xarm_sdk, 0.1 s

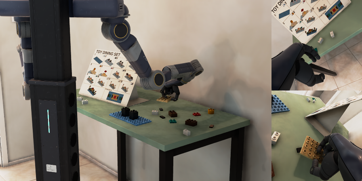R 487 -365 812, 6 15 -99, 32 94 16, 11, tips 17 28 107, 18 64 108, 6 45 63, -10 42 56, -22 41 51. L 382 289 886, 0 0 -100, -82 57 0, 41, tips 15 -18 124, 24 -75 126, 7 -75 126, -10 -40 66, -21 -39 60. Base. Camera -1655 -800 1413, 93 27 -24, 28 -96 -1
right.set_servo_cartesian([486.6, -365.5, 811.7, 171.0, 0.5, 161.2])
right.set_gripper_position(100)
right.move_thumb(16.9, 28.1, 106.9)
right.move_index(17.7, 64.1, 108.5)
right.move_middle(6.3, 44.8, 63.2)
right.move_ring(-10.0, 42.2, 56.2)
right.move_little(-21.7, 41.5, 51.2)
left.set_servo_cartesian([381.6, 289.0, 886.3, 179.9, -0.1, -124.8])
left.set_gripper_position(364)
left.move_thumb(14.6, -18.4, 124.4)
left.move_index(23.6, -74.5, 125.6)
left.move_middle(6.7, -74.7, 125.7)
left.move_ring(-9.8, -40.0, 66.3)
left.move_little(-21.2, -38.9, 59.8)
base.move(0.0, 0.0, 0.0)

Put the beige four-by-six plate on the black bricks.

right.set_servo_cartesian([463.0, -347.6, 815.9, 170.8, -0.3, 170.7])
right.set_gripper_position(0)
right.move_thumb(17.4, 31.6, 105.1)
right.move_index(18.6, 58.9, 106.3)
right.move_ring(-10.5, 41.7, 56.7)
right.move_little(-21.3, 41.5, 51.2)
left.set_servo_cartesian([381.7, 289.0, 886.2, 180.0, -0.1, -124.8])
left.set_gripper_position(369)
left.move_thumb(14.6, -18.6, 124.4)
left.move_index(23.0, -75.0, 125.5)
left.move_middle(6.6, -75.1, 125.6)
left.move_ring(-9.8, -40.0, 66.0)
left.move_little(-21.4, -39.3, 59.5)
